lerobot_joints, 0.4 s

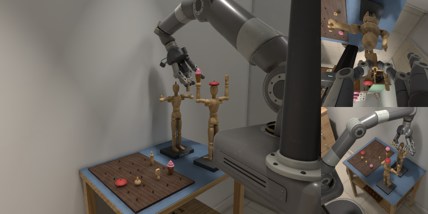R joints -7 44 -9 55 -55 127 15, 656 -40 375, -35 -27 -90, 50 -86 6, 8, tips 0 -16 176, 30 98 176, 0 15 178, -30 107 171. Torso joints 791. Camera -278 472 454, 91 -36 -19, -37 -93 -3
{"j1.pos": -7.3, "j2.pos": 44.5, "j3.pos": -9.2, "j4.pos": 54.7, "j5.pos": -54.7, "j6.pos": 127.3, "j7.pos": 14.8, "grip.pos": 5, "thumb_x.pos": 0.0, "thumb_y.pos": -16.2, "thumb_z.pos": 175.8, "index_x.pos": 30.3, "index_y.pos": 98.1, "index_z.pos": 175.5, "middle_x.pos": 0.0, "middle_y.pos": 15.1, "middle_z.pos": 177.7, "ring_x.pos": -30.3, "ring_y.pos": 107.2, "ring_z.pos": 170.8, "t1.pos": 790.8}

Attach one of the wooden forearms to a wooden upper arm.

{"j1.pos": -4.9, "j2.pos": 48.0, "j3.pos": -10.0, "j4.pos": 49.1, "j5.pos": -55.7, "j6.pos": 128.1, "j7.pos": 10.0, "grip.pos": 0, "thumb_x.pos": 0.0, "thumb_y.pos": -4.8, "thumb_z.pos": 171.7, "index_x.pos": 30.3, "index_y.pos": 98.0, "index_z.pos": 175.6, "middle_x.pos": 0.0, "middle_y.pos": -1.5, "middle_z.pos": 170.1, "ring_x.pos": -30.3, "ring_y.pos": 108.1, "ring_z.pos": 170.5, "t1.pos": 790.8}
